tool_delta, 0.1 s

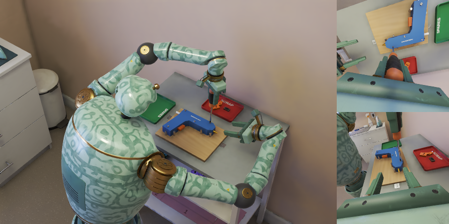R 260 1391 1311, -73 41 55, 60 1 80, 56. L 187 1318 1415, 0 100 -1, -44 1 90, 30. Base. Camera 1514, 0 70 71, 100 0 0

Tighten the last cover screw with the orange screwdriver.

R500500500 L500498505500500561470 B500500500
